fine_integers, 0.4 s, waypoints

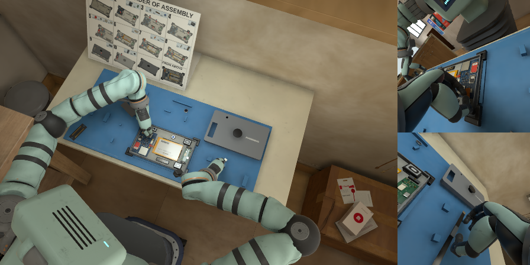R 445 -203 32, 2 -9 -100, 94 -33 5, 14, tips 14 21 91, 15 59 92, 6 36 62. L 505 85 14, 0 0 -100, 70 72 0, 0, tips 15 -32 90, 16 -46 91, 5 -36 62. Base. Camera 197 -206 996, 35 10 -93, 36 -93 3
44481,-20310,3188,24939,17621,-531,1418,1434,2066,9065,1461,5853,9168,555,3636,6215,50534,8548,1396,-11846,-29075,15,0,1466,-3160,9006,1586,-4602,9075,539,-3635,6242,0,0,0

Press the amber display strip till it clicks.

44501,-20311,3149,24938,17622,-538,1428,1436,2062,9058,1463,5859,9164,555,3635,6172,50487,8559,465,-11843,-29050,-1,0,1459,-3295,8938,1548,-4547,9029,538,-3636,6147,18,-1,0
